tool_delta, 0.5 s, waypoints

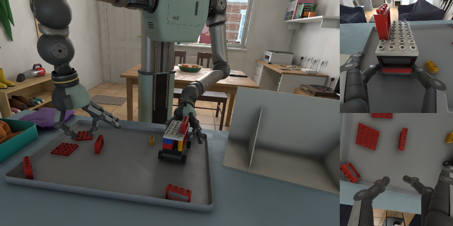R -237 286 515, 10 99 11, 94 -13 30, 30, tips 0 -24 145, 23 100 132, 0 23 147, -23 103 129. L 59 362 673, -20 43 -88, -96 7 26, 58, tips 0 40 145, 23 -77 145, 0 -36 147, -23 -78 145. Base. Camera 410, 2 38 92, 100 -6 0

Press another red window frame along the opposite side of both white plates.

R500382519502497476501t500499500i500504496m500501500r500500500 L499500501500500501485t500481496i500499499m500529492r500500500 B500500500
